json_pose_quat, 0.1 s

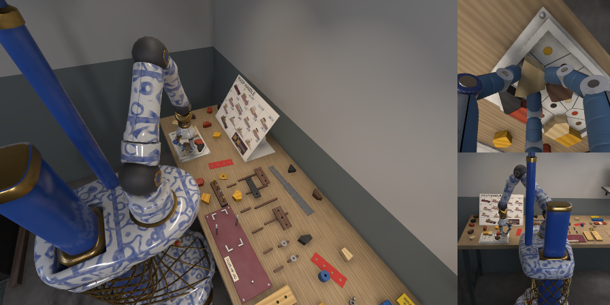R 281 338 60, 0 -1 -100, -20 98 -1, 25, tips 0 -23 147, 17 10 146, -16 10 146. Base. Camera 119 -416 842, 32 60 -74, 90 -43 4
{"arm": {"position": [0.281, 0.338, 0.060], "rotation": [0.000, -0.101, 0.995, -0.004], "gripper": 0.025, "thumb": [0.000, -0.023, 0.147], "index": [0.017, 0.010, 0.146], "middle": [-0.016, 0.010, 0.146]}, "base": [0.000, 0.000, 0.000]}

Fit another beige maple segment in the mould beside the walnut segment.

{"arm": {"position": [0.285, 0.372, 0.059], "rotation": [0.003, -0.255, 0.967, 0.000], "gripper": 0.011, "thumb": [0.000, -0.015, 0.143], "index": [0.009, 0.004, 0.143], "middle": [-0.010, 0.004, 0.143]}}
